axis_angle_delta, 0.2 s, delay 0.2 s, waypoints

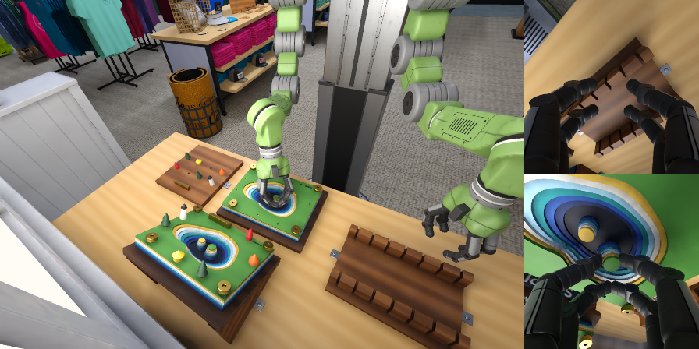R 512 -11 62, 24 21 -95, -68 74 -1, 12, tips 18 -15 145, 18 14 145, -18 4 142, -18 -5 142. L 474 390 131, 0 -1 -100, 67 74 -1, 34, tips 18 25 147, 18 -25 147, -18 -24 146, -18 24 146. Base. Camera 873 235 622, -55 -44 -71, -54 83 -10

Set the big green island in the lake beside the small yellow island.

right position: -0.1 0.0 -0.5; rotation: -0.14 0.66 -0.73 0.8; gripper: 0.0; thumb: 0.0 0.6 -0.1; index: 0.0 -0.8 -0.2; middle: 0.0 0.2 0.1; ring: 0.0 0.0 0.0
left position: 0.0 0.0 0.0; rotation: -0.09 0.32 -0.94 0.7; gripper: 3.3; thumb: 0.0 0.0 0.0; index: 0.0 0.1 0.0; middle: 0.0 0.0 0.0; ring: 0.0 0.0 0.0
base: 0.0 0.0 0.0
